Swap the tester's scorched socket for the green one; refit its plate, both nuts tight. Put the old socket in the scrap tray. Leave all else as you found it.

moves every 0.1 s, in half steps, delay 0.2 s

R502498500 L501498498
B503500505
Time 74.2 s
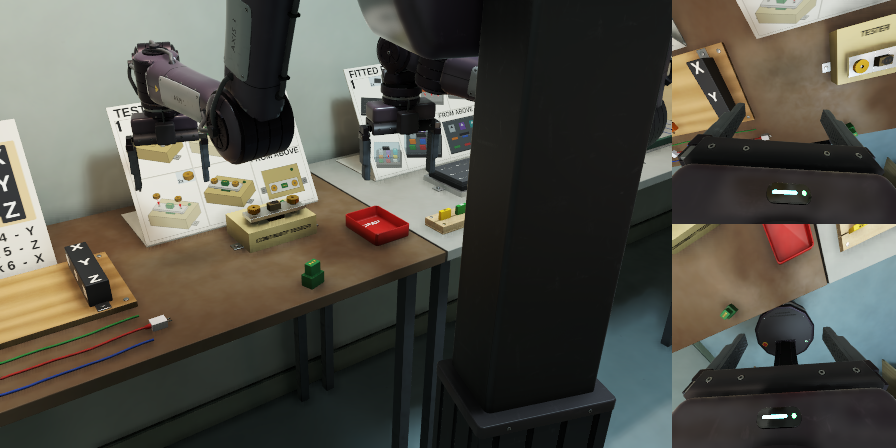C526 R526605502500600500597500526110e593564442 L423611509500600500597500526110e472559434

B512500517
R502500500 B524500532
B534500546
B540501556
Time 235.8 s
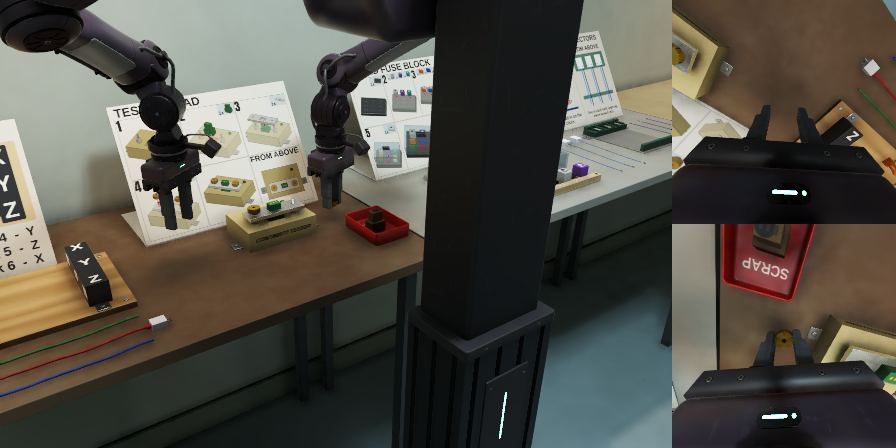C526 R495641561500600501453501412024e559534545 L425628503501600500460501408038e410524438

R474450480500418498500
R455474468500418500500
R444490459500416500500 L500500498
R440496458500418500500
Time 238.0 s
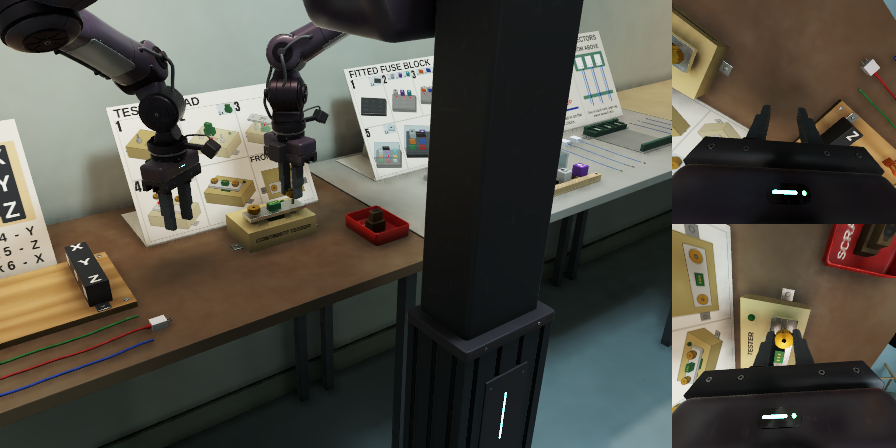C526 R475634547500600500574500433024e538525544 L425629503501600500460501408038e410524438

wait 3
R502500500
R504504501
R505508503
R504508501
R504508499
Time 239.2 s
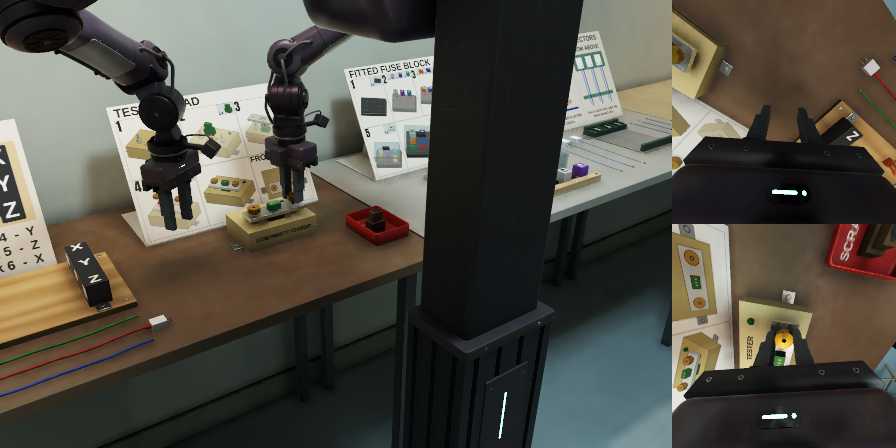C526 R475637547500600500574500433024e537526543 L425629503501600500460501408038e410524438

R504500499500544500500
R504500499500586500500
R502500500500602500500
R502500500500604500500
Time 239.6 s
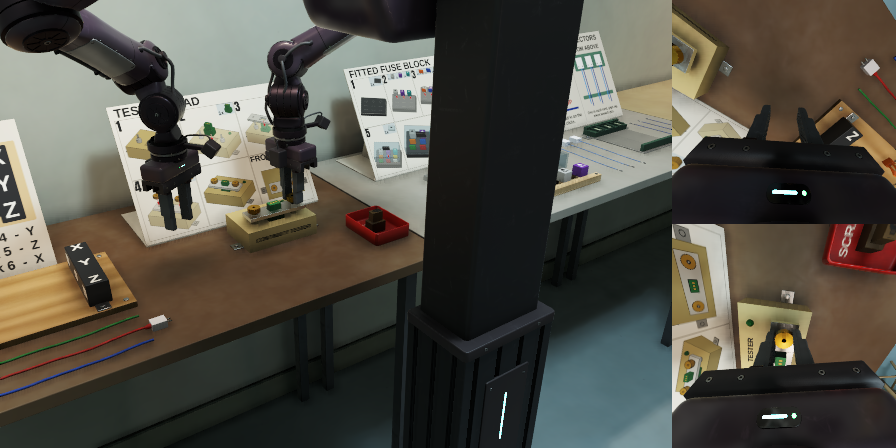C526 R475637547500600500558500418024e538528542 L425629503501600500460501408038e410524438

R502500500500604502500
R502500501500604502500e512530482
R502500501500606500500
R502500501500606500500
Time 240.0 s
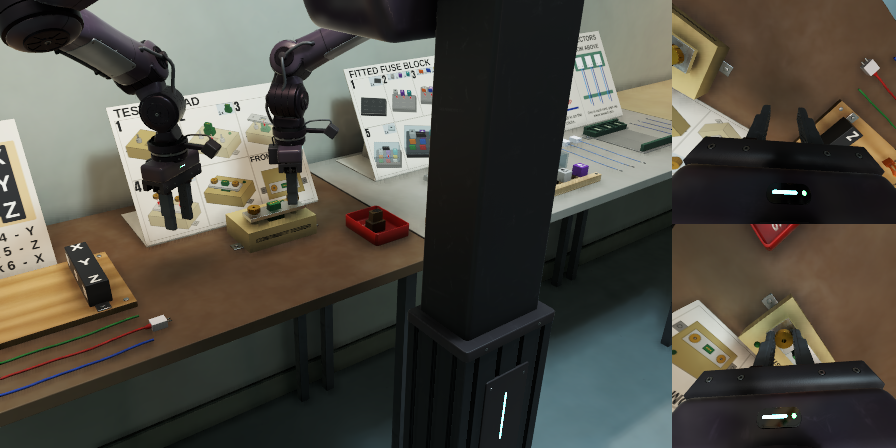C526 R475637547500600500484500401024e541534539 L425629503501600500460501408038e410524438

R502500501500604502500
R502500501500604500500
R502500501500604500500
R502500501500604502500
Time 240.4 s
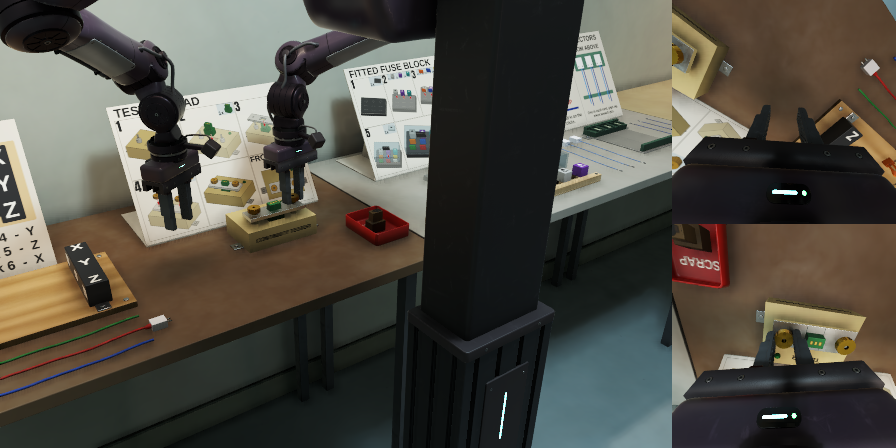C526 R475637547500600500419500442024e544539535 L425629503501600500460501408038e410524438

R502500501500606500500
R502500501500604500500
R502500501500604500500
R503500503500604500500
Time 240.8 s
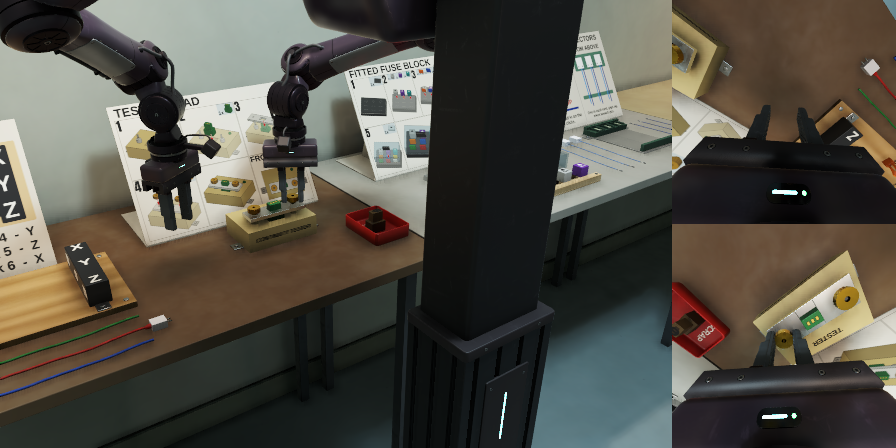C526 R475637547500600500401500516024e546544531 L425629503501600500460501408038e410524438

R505500503502604500500
R505500503500606500500
R504500501500606500500e505526462
R504500501500604500500
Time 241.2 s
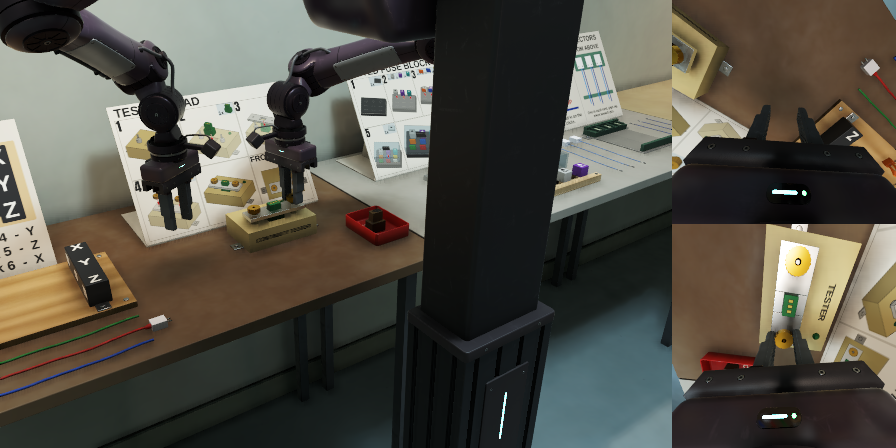C526 R475637547500600500441500581024e548549525 L425629503501600500460501408038e410524438

R504500501500604500500
R504500501500604500500
R504500501500604500500
R504500501500604500500
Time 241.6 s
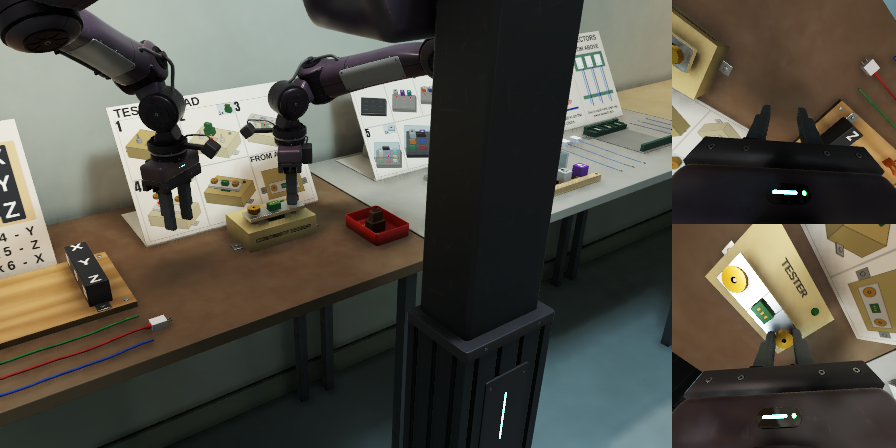C526 R474637547500600500516500599024e550555516 L425628503501600500460501408038e410524438

R504500501500604500500
R504500501500600500500
R504500501500574500500
R504500501500548500500
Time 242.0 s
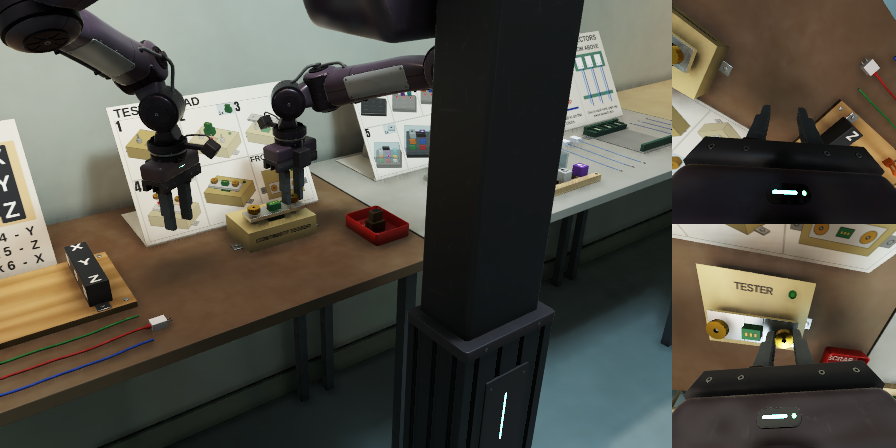C526 R475637547500600500581500558024e551559507 L425629503501600500460501408038e410524438

R504500501500536500500
R504500501500534500500
R504500501500534500500
R504500501500532500500
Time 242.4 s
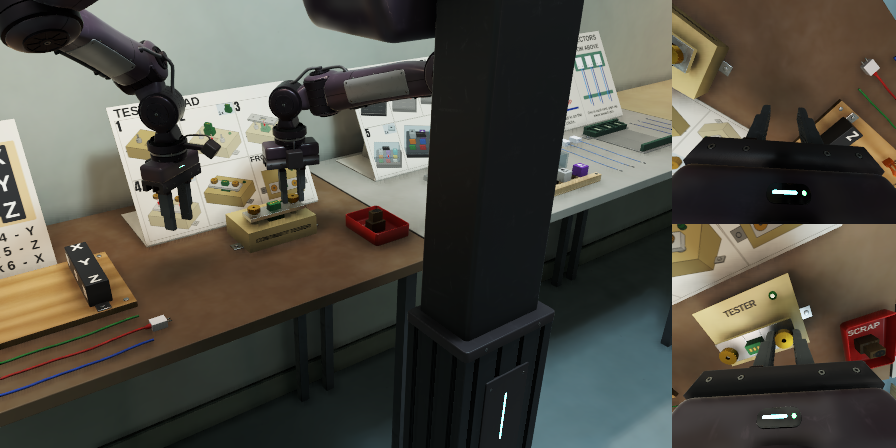C526 R475637547500600500597500524024e551559504 L425629503501600500460501408038e410524439

R504500501500520500500
hold
hold
R502498500500500500500
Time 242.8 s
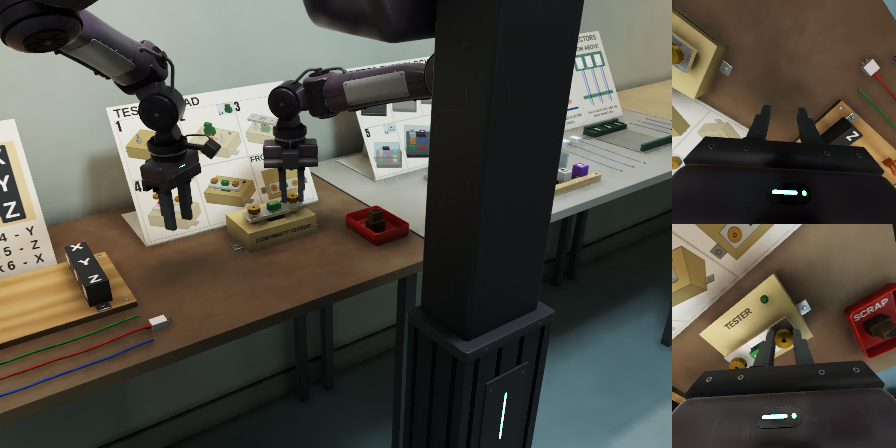C526 R475637547500600500600500505024e550560502 L425629503501600500460501408038e410524439

hold
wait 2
R504500501500496500510
R504500501500494498509
R504500501500490498500
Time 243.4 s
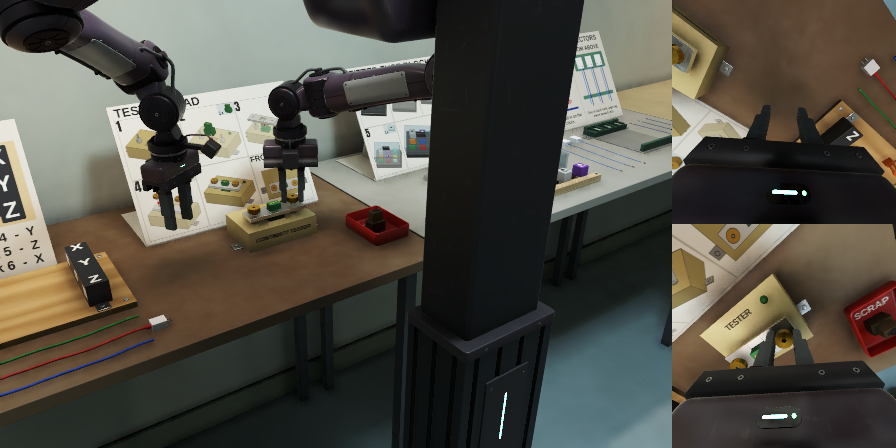C526 R475637547499600500600501505024e551560502 L425628503501600500460501408038e410524438

R504500501500480500500
R504500501500446500500
R502500500500410500500
R502498500500394500500
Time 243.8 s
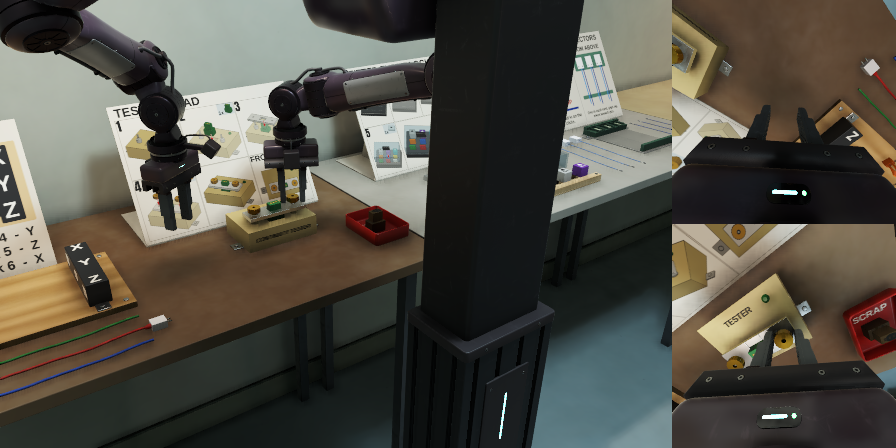C526 R475637547500600500598500519033e551559504 L425629503501600500460501408038e410524438

R501498498500390500500
R501498498500390500500
R504498499500392500500
R504498501500392500500
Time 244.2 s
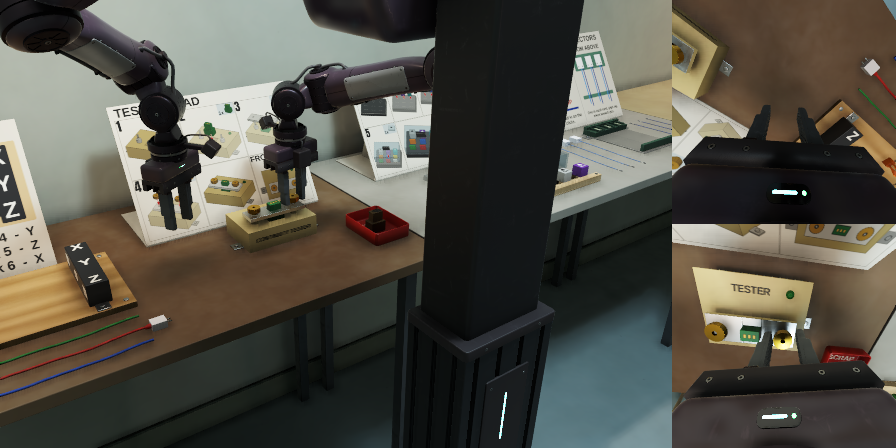C526 R475637547500600500554500584033e550557512 L425629503501600500460501408038e410524438

R502498500500392500500
R502498500498392500500
R503496497498392500500
R504496499500392500500
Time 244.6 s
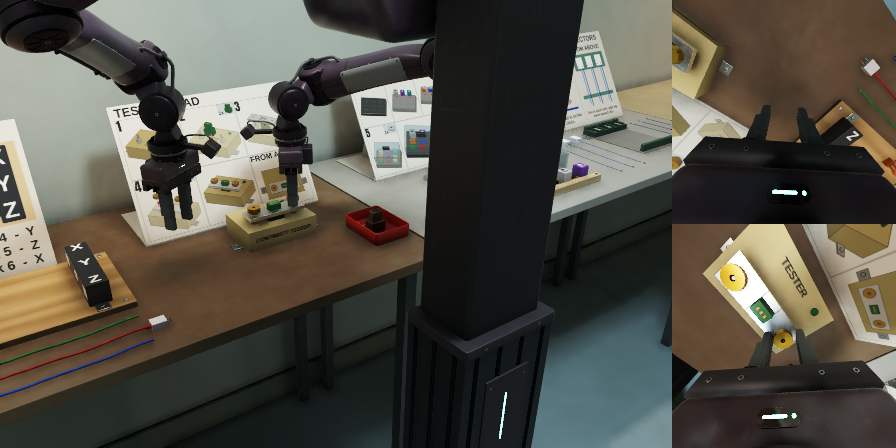C526 R475637547500600501474499597033e549552522 L425629503501600500460501408038e410524438

R502498500500392500500
R502498500500392500500
R504498499500392500500
R502498500500392500500
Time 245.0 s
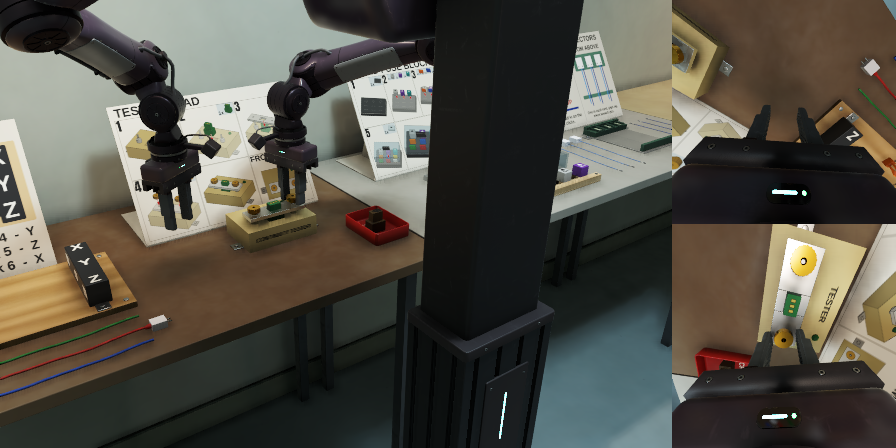C526 R475637547500600500411500546033e547546529 L425629503501600500460501408038e410524438

R502498500500392500500
R503496497500390500500
R504496499500390500500
R502498500498392500500
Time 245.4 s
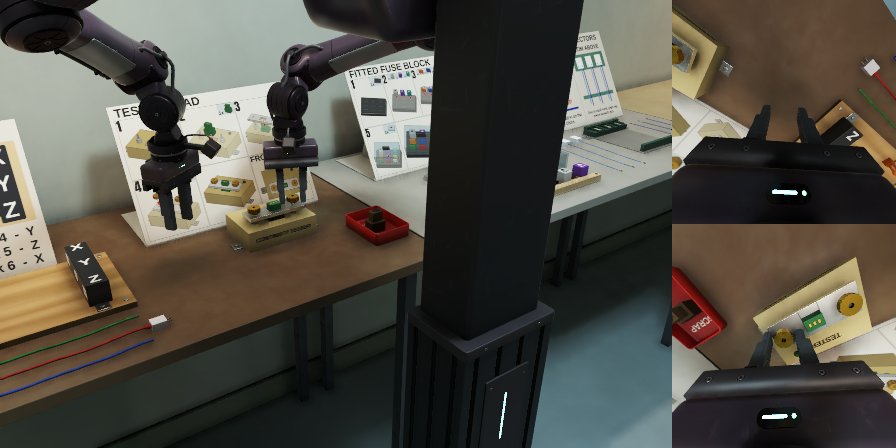C526 R475637547500600500406501465033e544540535 L425629503501600500460501408038e410524438

R502498500498392500500
R501498498500392502500
R503498497500392502500
R504498499500390500500
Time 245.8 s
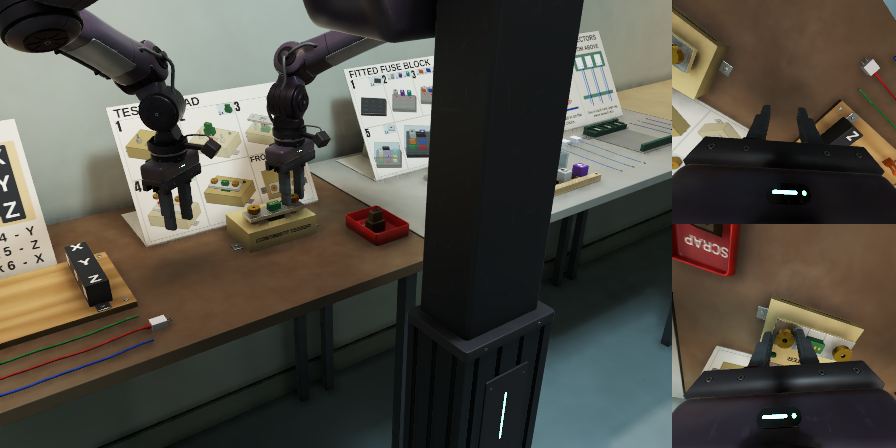C526 R475637547500600500463500407033e542535539 L425629503501600500460501408038e410524438

R502496500500390500500
R501496498500392500500
R504498499500400500500
R504498499500438500500
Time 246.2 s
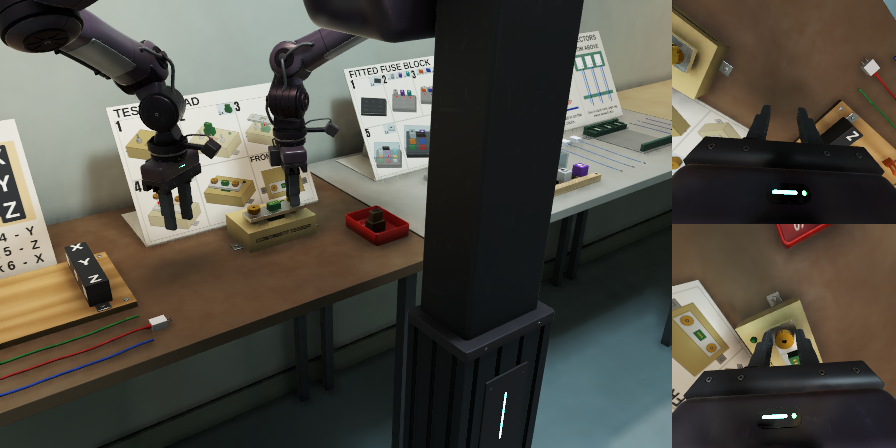C526 R475637547500600500544500410033e538529542 L425629503501600500460501408038e410524438

R504498499500478500500
hold
hold
R502498500500502500482
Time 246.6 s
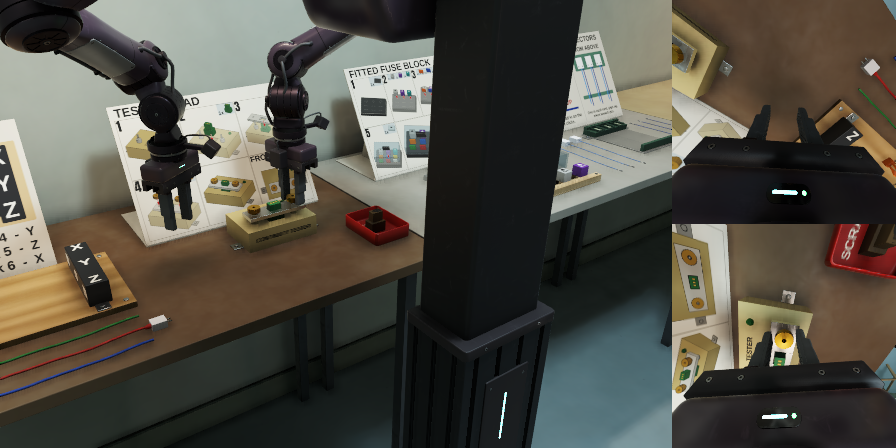C526 R475637547500600500575500433033e537527542 L425629503501600500460501408038e410524438

R502498500500504500500
R501498498500510500500
R504498499500520500500
R502498500500554502500
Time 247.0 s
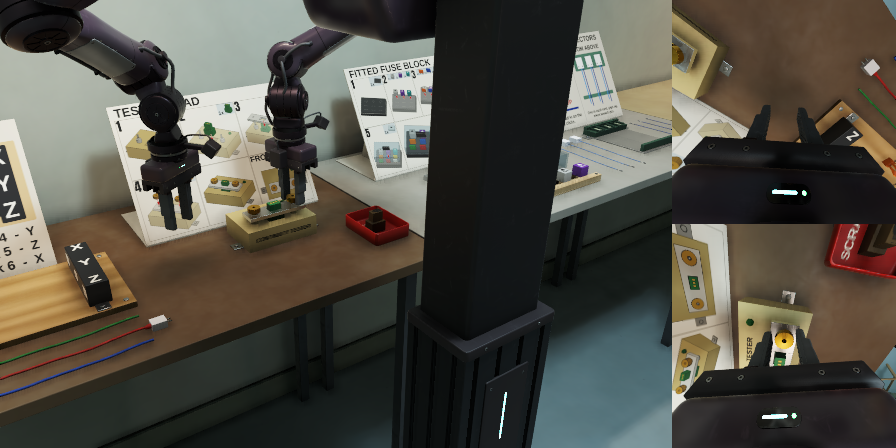C526 R475637547500600500573500432031e537527542 L425629503501600500460501408038e410524438

R502498500500590502500
R502498500500606500500
R502498500500610500500
R502498500500610502500
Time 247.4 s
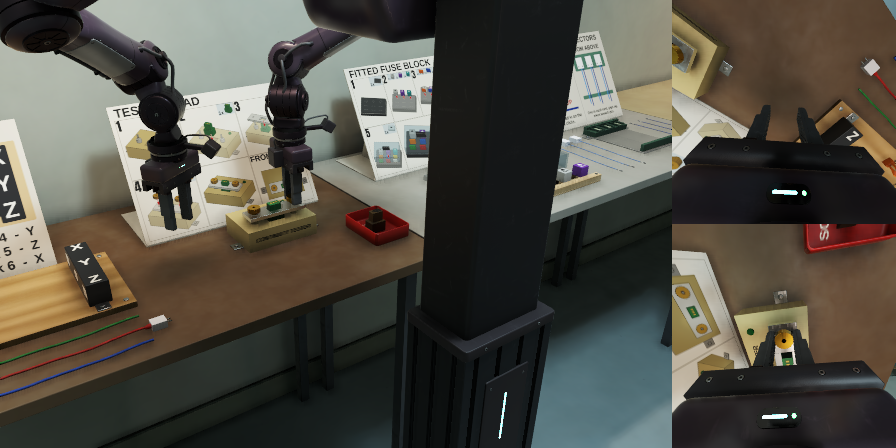C526 R475637547501600500532500405024e539531541 L425629503501600500460501408038e410524438

R502498500500610502500
R502498500500610502500
R502498500500608500500e509528477
R502498501500608500500
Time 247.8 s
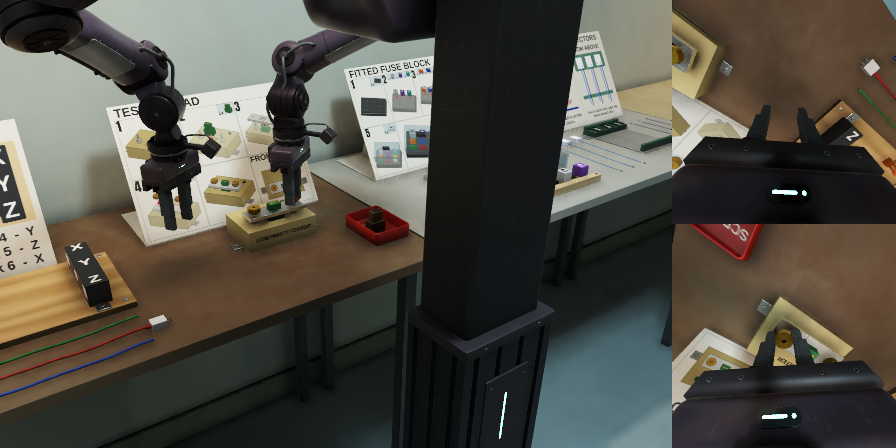C526 R475637547500600500451500413024e543536538 L425629503501600500460501408038e410524438

R502498501500610500500
R502498501500610500500
R502498501502608500500
R502498501502608500500
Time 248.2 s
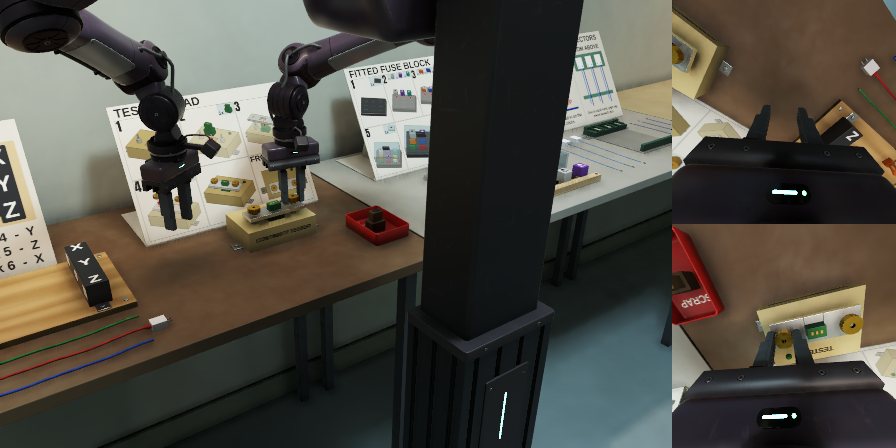C526 R475637547500600499402500478024e545542533 L425628503501600500460501408038e410524438

R502498501500610500500
R502498501500610500500
R502498501500610500500
R504498501500608500500
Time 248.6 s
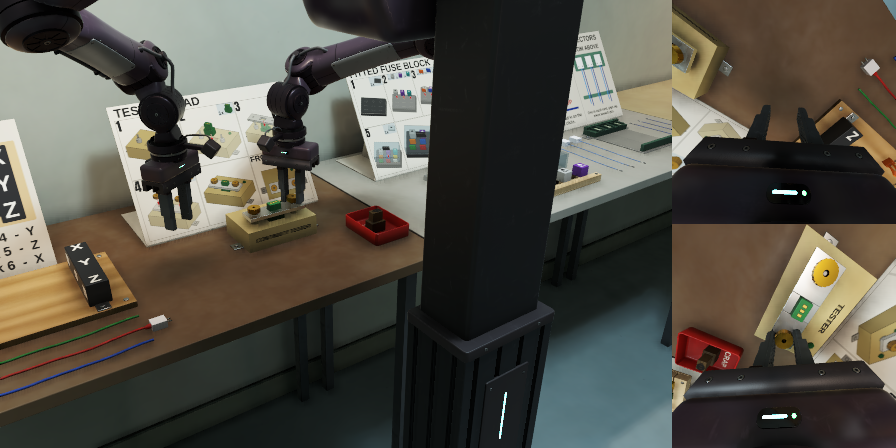C526 R475637547500600500418500558024e547548527 L425629503501600500460501408038e410524438

R504498501500608500500
R504498501500610500500
R504498501500610500500
R504498501500608500500
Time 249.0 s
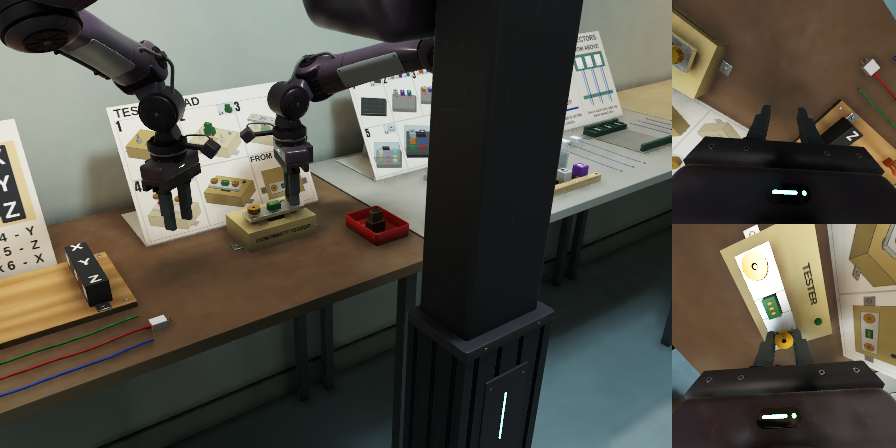C526 R474637547500600500488500599024e550553519 L425629503501600500460501408038e410524438

R504498501500608500500
R504498501500610500500
R504498501500610500500
R504498501500608500500
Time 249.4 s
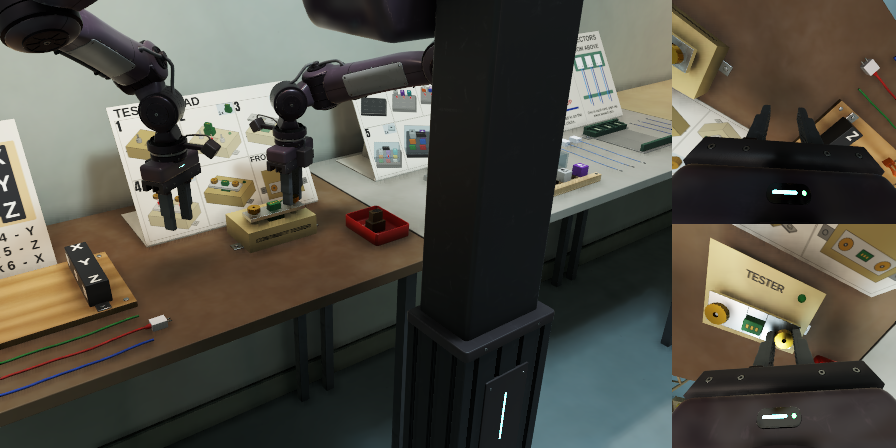C526 R474637547500600500566500576024e551558510 L425629503501600500460501408038e410524438

R504498499500600500500
R504498499498562500500
R504498499500522500500
hold
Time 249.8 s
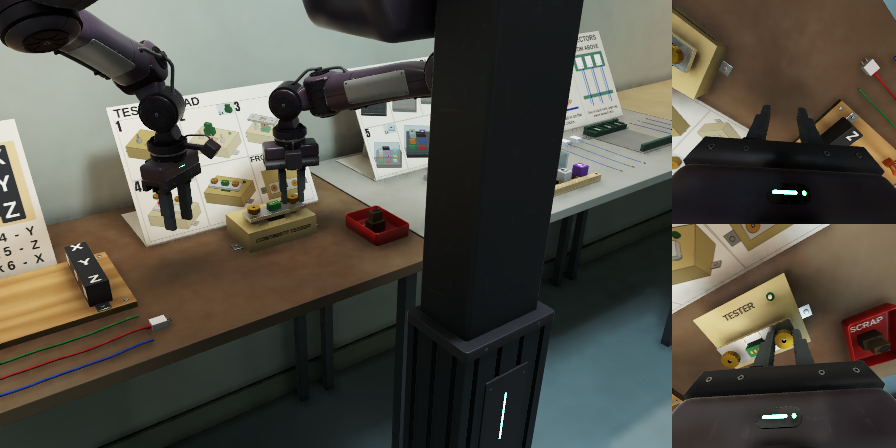C526 R475637547500600500600500509024e550560503 L425629503501600500460501408038e410524439

hold
R504498499500500500500
hold
hold
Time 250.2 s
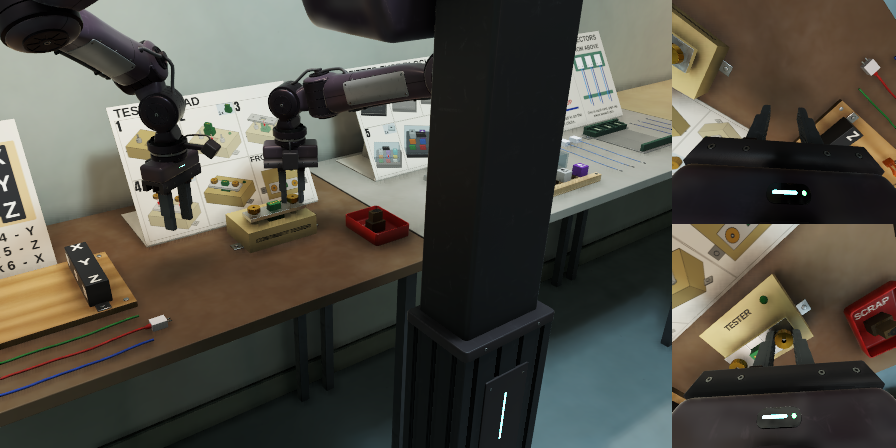C526 R475637547500600500600500504024e550560503 L425629503501600500460501408038e410524438

hold
R504498499500494500510
R504498499500492500508
R504498499500488500500
R504498499500478500500
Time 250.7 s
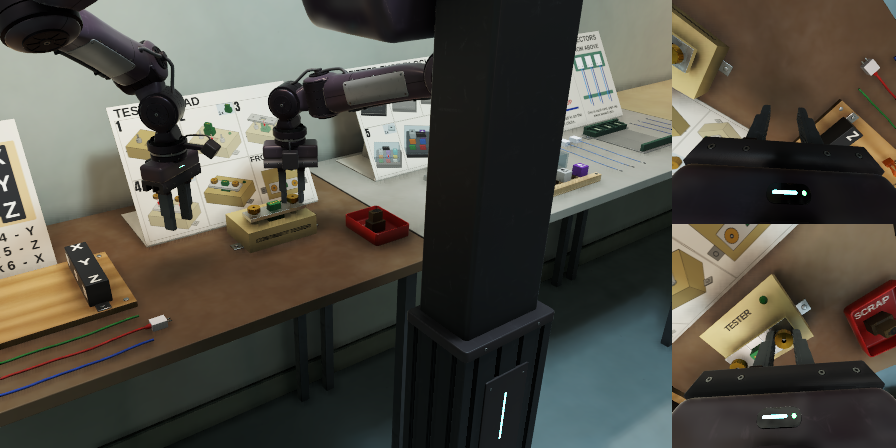C526 R475637547500600500600500505024e550560503 L425629503501600500460501408038e410524438

R500498500500444500500
R498498500500408500500
R500498500500392502500
R501498498500390502500
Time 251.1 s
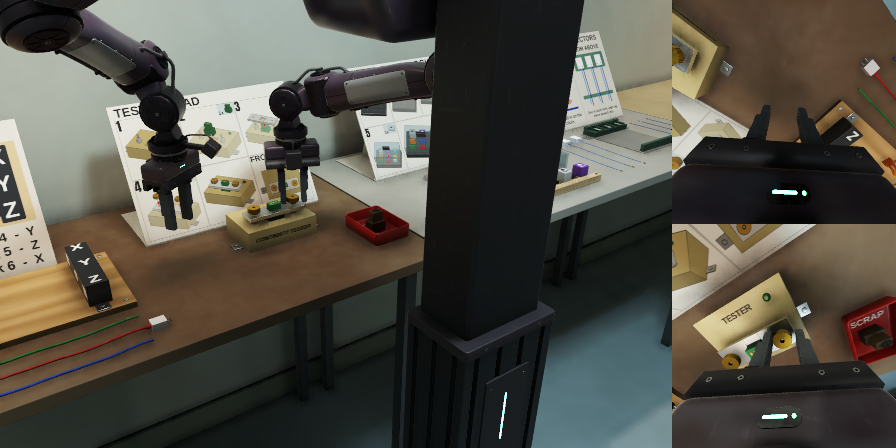C526 R475637547500600500594500535032e550559506 L425628503501600500460501408038e410524438

R503498497500390500500
R502498500500392500500
R502498500500392500500
R501498498500392500500
